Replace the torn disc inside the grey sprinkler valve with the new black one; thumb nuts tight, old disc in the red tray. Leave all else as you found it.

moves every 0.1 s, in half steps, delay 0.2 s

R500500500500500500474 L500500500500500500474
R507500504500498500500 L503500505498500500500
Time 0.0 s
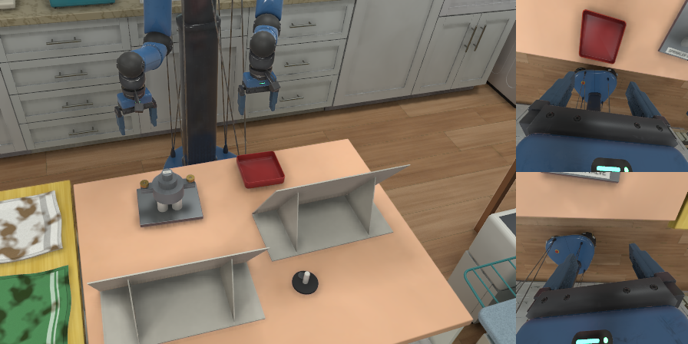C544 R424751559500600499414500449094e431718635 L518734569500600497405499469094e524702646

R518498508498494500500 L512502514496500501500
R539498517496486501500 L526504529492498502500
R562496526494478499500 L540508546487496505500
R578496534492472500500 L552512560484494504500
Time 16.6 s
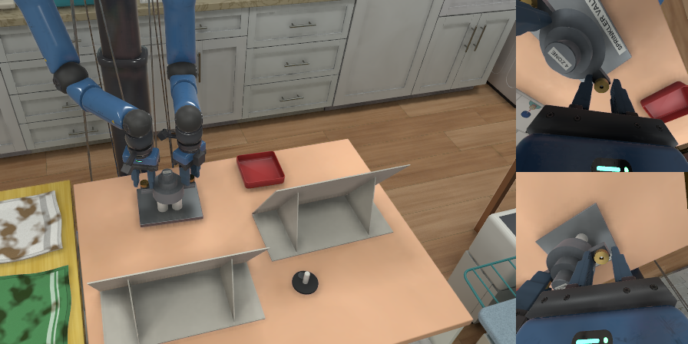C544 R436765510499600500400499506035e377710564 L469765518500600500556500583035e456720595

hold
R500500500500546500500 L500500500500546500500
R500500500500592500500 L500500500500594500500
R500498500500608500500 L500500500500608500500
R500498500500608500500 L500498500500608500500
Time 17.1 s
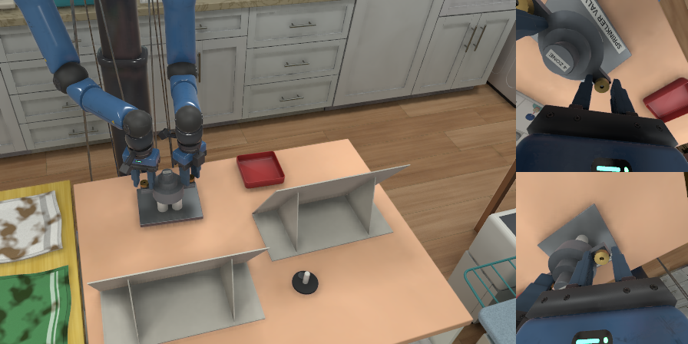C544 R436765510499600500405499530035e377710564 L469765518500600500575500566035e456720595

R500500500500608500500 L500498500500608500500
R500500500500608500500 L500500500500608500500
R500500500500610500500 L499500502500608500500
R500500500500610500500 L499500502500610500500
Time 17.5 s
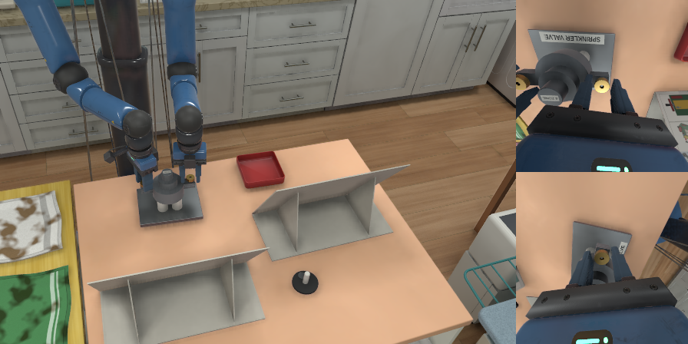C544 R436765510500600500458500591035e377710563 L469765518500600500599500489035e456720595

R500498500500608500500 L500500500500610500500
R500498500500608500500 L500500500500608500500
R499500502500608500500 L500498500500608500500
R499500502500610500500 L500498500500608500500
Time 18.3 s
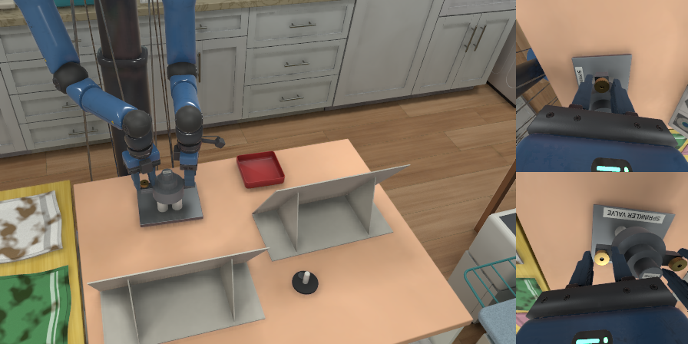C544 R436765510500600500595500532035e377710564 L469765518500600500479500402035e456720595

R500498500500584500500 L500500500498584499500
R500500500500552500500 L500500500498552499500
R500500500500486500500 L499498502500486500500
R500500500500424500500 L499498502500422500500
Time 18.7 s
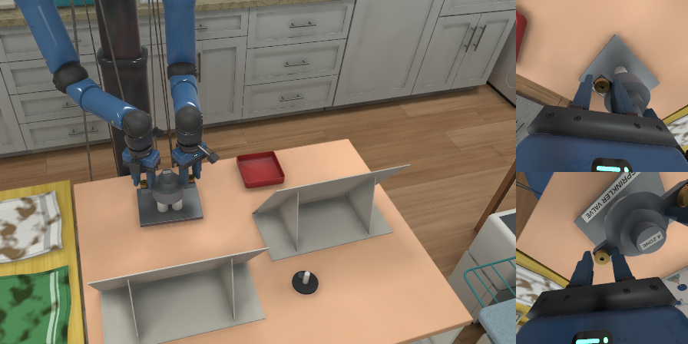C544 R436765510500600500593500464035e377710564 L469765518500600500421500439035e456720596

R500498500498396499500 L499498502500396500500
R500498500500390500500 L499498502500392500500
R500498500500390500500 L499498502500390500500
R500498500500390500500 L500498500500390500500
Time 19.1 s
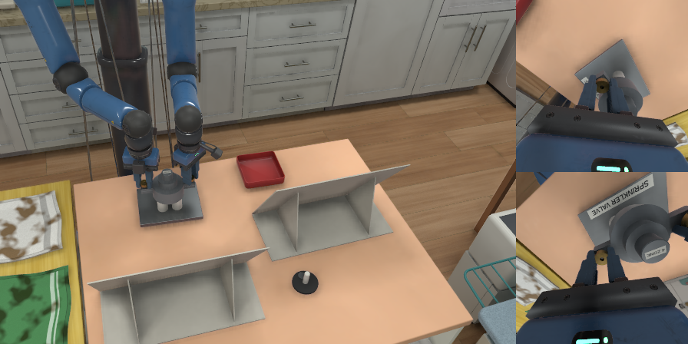C544 R436765510500600500598500519022e377711564 L469765518501600500466500406023e456720596

R500498500500392500500 L500498500500392500500
R500498500500392500500 L500498500500392500500
R500498500500390500500 L500498500500390500500
R500498500500390500500 L500498500500390500500
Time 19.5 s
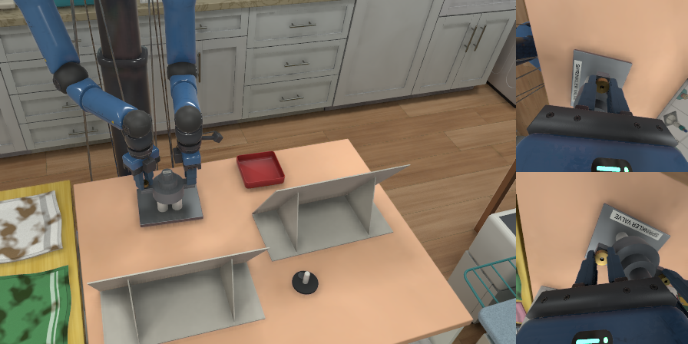C544 R436765510500600500543500590022e377710564 L469765518500600500556500417023e456720595

R499498502500392500500 L500498500500392500500
R499498502500392500500 L500498500500392500500
R499498502500392500500 L500498500500390500500
R499498502500390500500 L500498500500390500500
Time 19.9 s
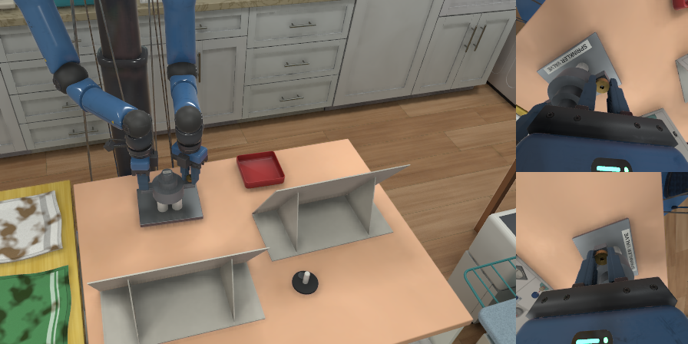C544 R436765510500600500471500596022e377711564 L469765518500600501597500476023e456720595

R499498502500390500500 L500498500500392500500
R499498502500396500513 L500498500500396500511
R499498502500416500500 L500498500500416500500
R499498502500440500500 L500498500500440500500
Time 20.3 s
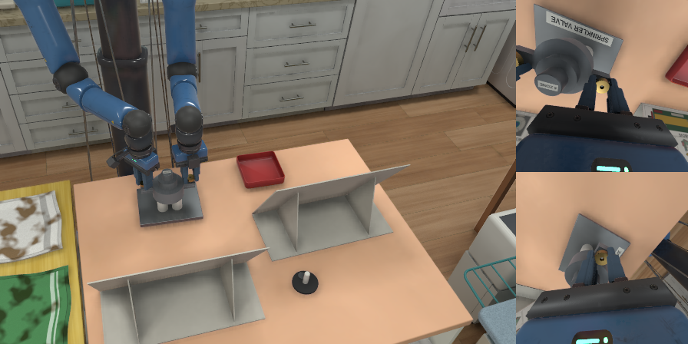C544 R436765510500600500406500534022e377711564 L469765518500600500577500563023e456720595

R499498502500468500500 L500498500500468500500
hold
hold
L499500502500500500500
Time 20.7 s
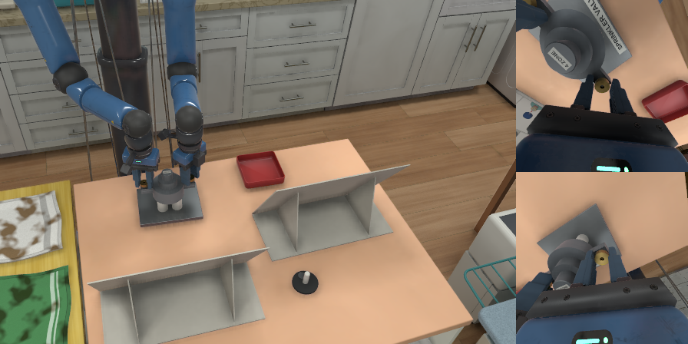C544 R436765510500600500400500506035e377711564 L469765518500600500556500583034e456720595

hold
L500500500
R500500500
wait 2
R500500500500546500500 L500500500500546500500
R500500500500592500500 L500500500500594500500
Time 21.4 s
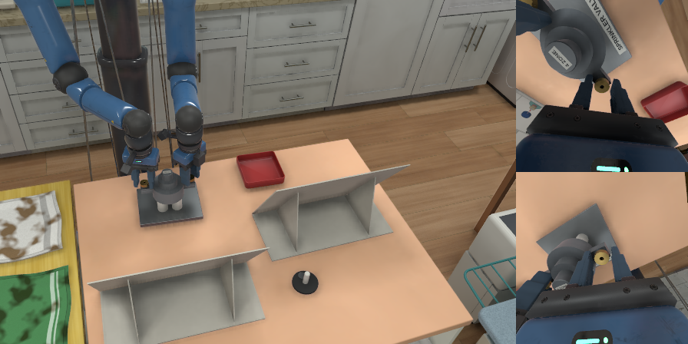C544 R436765510500600500400500506035e377711564 L469765518500600500556500583034e456720595

R500498500500608500500 L500500500500608500500
R500498500500608500500 L500498500500608500500
R500500500500608500500 L500498500500608500500
R500500500500608500500 L499500502500608500500
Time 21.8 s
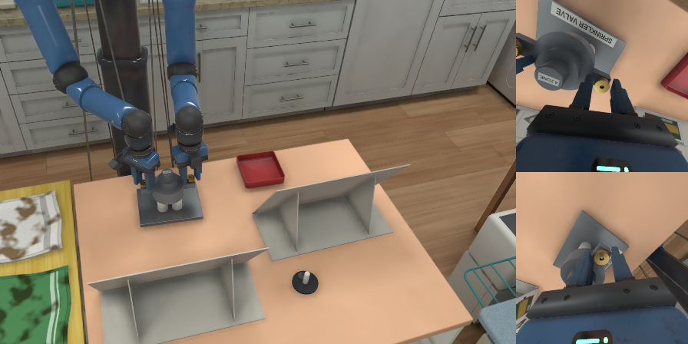C544 R436765510500600500425500566035e377711564 L469765518500600500595500530034e456720595

R500500500500610500500 L499500502500608500500
R500498500500610500500 L500500500500610500500
R500498500500608500500 L500500500500610500500
R500500500501608498500 L500498500500608500500
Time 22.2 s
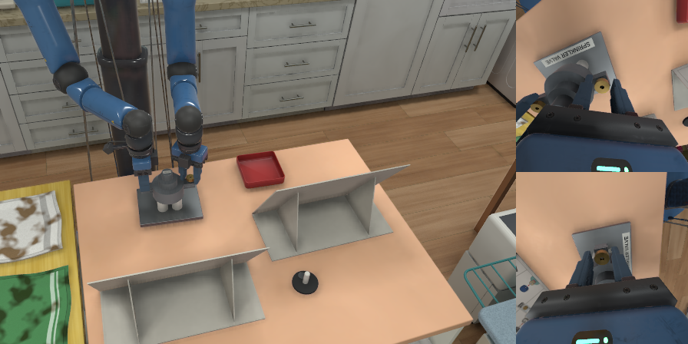C544 R436765510500600500499500600035e377710564 L469765518500600501586500450034e456720595

R499500502501610498500 L500498500500608500500
R499500502500608500500 L500500500500610500500
R500500500500608500500 L500500500500610500500
R500500500500610500500 L500500500500608500500
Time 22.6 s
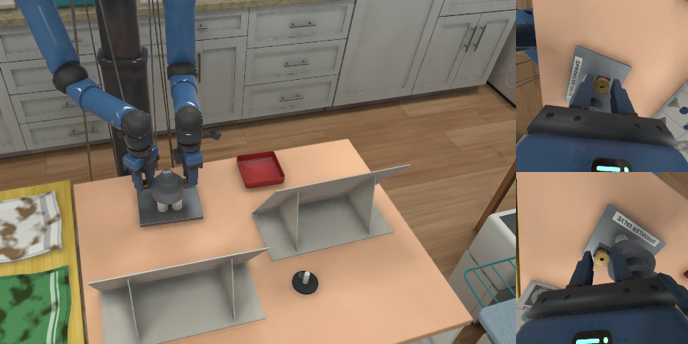C544 R436765510500600500580500560035e377711564 L469765518500600500510500400034e456720595

R500498500500610500500 L500500500500608500500
R500498500500604500465 L500500500500604500466
R500500500500584500500 L499498502499584502500
R500500500500552500500 L499498502499552502500
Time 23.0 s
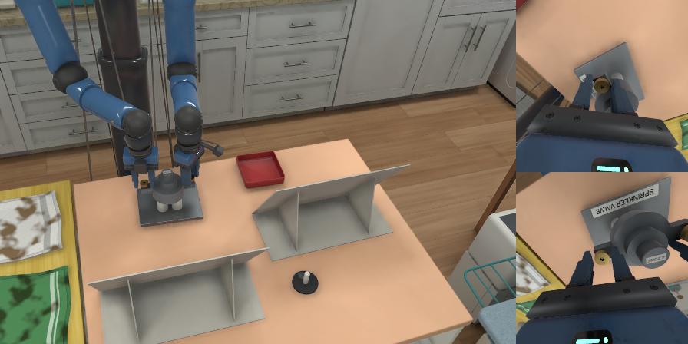C544 R436765510500600500600500491035e377711564 L469765518500600500441501419034e456720595

R500500500500484500500 L500500500500486500500
R500498500500422500500 L500500500500424500500
R500498500500396500500 L500500500500396500500
R499498502500392500500 L500500500501390498500
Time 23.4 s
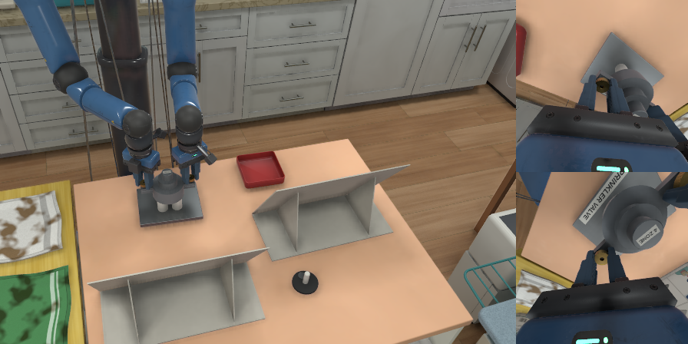C544 R436765510500600500598500478023e377711564 L469765518500600500431500428023e456720595

R499498502500392500500 L500500500500390500500
R499498502500390500500 L500500500500392500500
R499498502500390500500 L500500500500392500500
R499498502500392500500 L500500500500390500500
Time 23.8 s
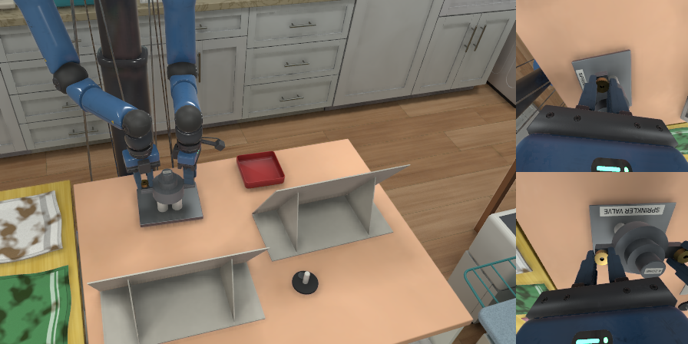C544 R436765510500600500582500557023e377711564 L469765518500600500507500400022e456720596

R499498502500392500500 L500500500500390500500
R499498502500390500500 L500500500500392500500
R499498502500390500500 L500500500500392500500
R499498502500392500500 L500500500500392500500
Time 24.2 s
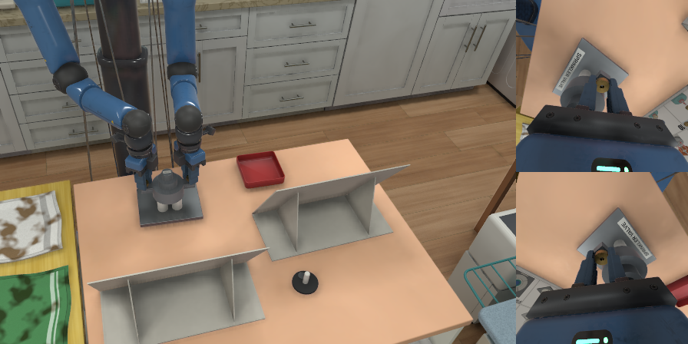C544 R436765510500600500502500600023e377711564 L469765518500600500585500447022e456720595

R499498502500392500500 L499500502500390500500
R499498502500392500500 L499500502500390500500
R499498502500392500500 L499500502500392500500
R499498502500394500512 L499500502500396500512
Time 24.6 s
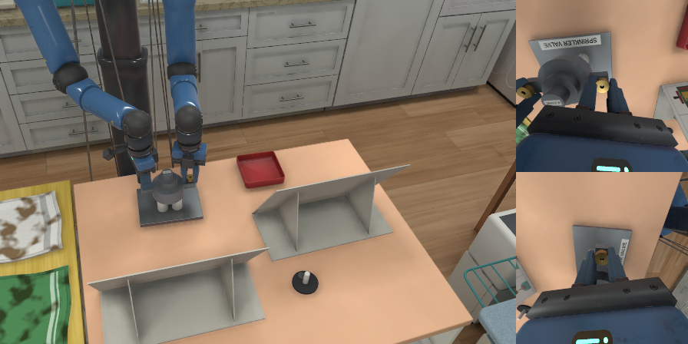C544 R436765510500600500435500576023e377711564 L469765518500600500598500518022e456720595

R499498502500414500500 L499500502500414500500
R499498502500440500500 L499500502500440500500
R500498500500468500500 L499500502500468500500
R500500500
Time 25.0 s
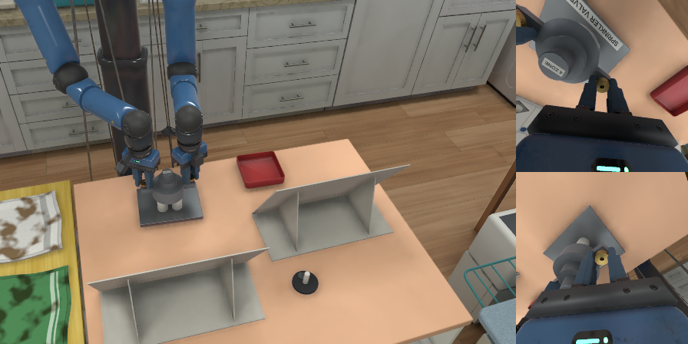C544 R436765510500600500401500515035e377710564 L469765518500600500563500577022e456720595

hold
hold
hold
hold
R500500500500546500500 L500498500500546500500
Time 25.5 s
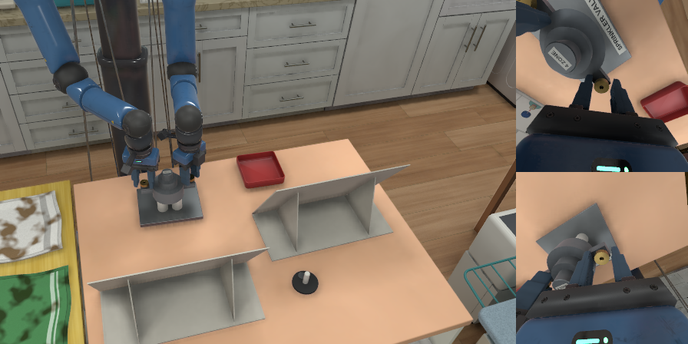C544 R436765510500600501400500506035e377710564 L469765518500600500556500583034e456720596

R500500500500594500500 L500498500500594500500
R500498500500608500500 L500500500500608500500
R500498500500608500500 L500500500500608500500
R500500500500608500500 L500500500500608500500
